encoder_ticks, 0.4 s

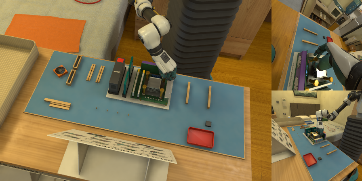R joints 7 34 107 57 -80 -34, 443 -310 99, 0 -1 -100, 70 72 -1, 20, tips 15 29 124, 23 64 125, 7 64 125, -10 40 66, -21 38 58. Torso joints 454. Base. Camera 1174 -599 1113, -54 12 -83, 14 99 5
2128,2440,3269,2697,1133,1666,20,15,29,124,23,64,125,7,64,125,-10,40,66,-21,38,58,454,0,0,2048

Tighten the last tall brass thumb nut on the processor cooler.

2333,2370,3032,2811,796,1146,21,15,29,124,23,65,125,7,64,125,-10,40,65,-21,39,59,454,0,0,2048
